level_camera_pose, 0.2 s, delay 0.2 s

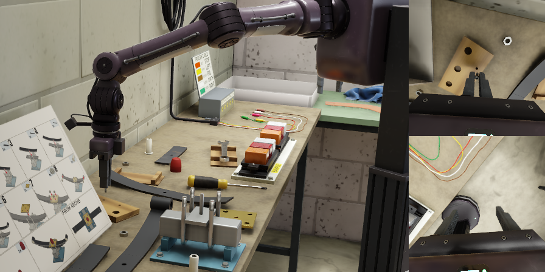R 475 441 2432, 1 100 0, 85 0 53, 79. L -219 547 1596, 0 100 0, 17 0 99, 8. Base. Camera 609, 1 25 97, 100 -5 0
R619610858501600500585500553079 L445637649500600500517500599008 B500500500

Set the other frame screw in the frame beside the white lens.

L455622653500600500525500597005
